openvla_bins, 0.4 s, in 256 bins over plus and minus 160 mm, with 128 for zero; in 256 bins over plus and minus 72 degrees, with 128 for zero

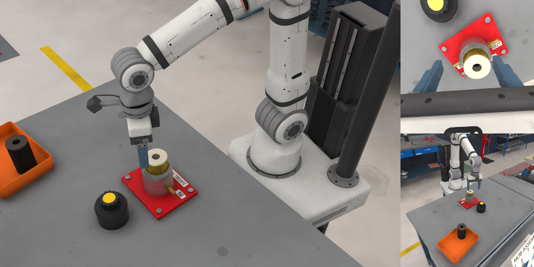R -136 38 945, -2 73 69, -22 -67 71, 78. Base. Camera 846, 0 -73 -69

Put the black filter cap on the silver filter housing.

82 165 108 128 125 125 181 128 128 128
